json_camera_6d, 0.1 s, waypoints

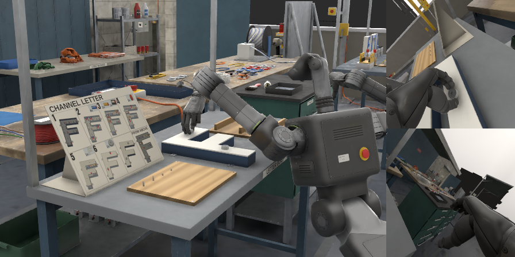R 637 -179 2286, -11 58 81, -13 -81 57, 86, tips 15 -4 124, 21 98 125, 4 97 125, -13 98 122, -27 94 107. L -13 5 2012, 0 97 26, 41 -23 88, 31, tips 15 -24 124, 24 -70 125, 6 -70 125, -10 -41 66, -21 -39 59. Base. Camera 566, 1 -97 -25
{"right": {"position": [0.637, -0.179, 2.286], "rotation": [-0.985, 0.042, -0.165, -0.130, -0.814, 0.566], "gripper": 0.086, "thumb": [0.015, -0.004, 0.124], "index": [0.021, 0.098, 0.125], "middle": [0.004, 0.097, 0.125], "ring": [-0.013, 0.098, 0.122], "little": [-0.027, 0.094, 0.107]}, "left": {"position": [-0.013, 0.005, 2.012], "rotation": [-0.913, -0.109, 0.393, 0.408, -0.233, 0.883], "gripper": 0.031, "thumb": [0.015, -0.024, 0.124], "index": [0.024, -0.070, 0.125], "middle": [0.006, -0.070, 0.125], "ring": [-0.010, -0.041, 0.066], "little": [-0.021, -0.039, 0.059]}, "base": [0.000, 0.000, 0.000]}

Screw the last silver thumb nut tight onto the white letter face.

{"right": {"position": [0.638, -0.180, 2.286], "rotation": [-0.985, 0.037, -0.167, -0.127, -0.813, 0.568], "gripper": 0.086, "thumb": [0.015, -0.003, 0.124], "index": [0.021, 0.098, 0.125], "middle": [0.004, 0.096, 0.125], "ring": [-0.013, 0.097, 0.122], "little": [-0.027, 0.097, 0.106]}, "left": {"position": [-0.012, 0.004, 2.013], "rotation": [-0.991, -0.037, 0.127, 0.132, -0.252, 0.959], "gripper": 0.032, "thumb": [0.014, -0.023, 0.125], "index": [0.024, -0.070, 0.126], "middle": [0.006, -0.070, 0.126], "ring": [-0.010, -0.041, 0.065], "little": [-0.021, -0.040, 0.059]}, "base": [0.000, 0.000, 0.001]}
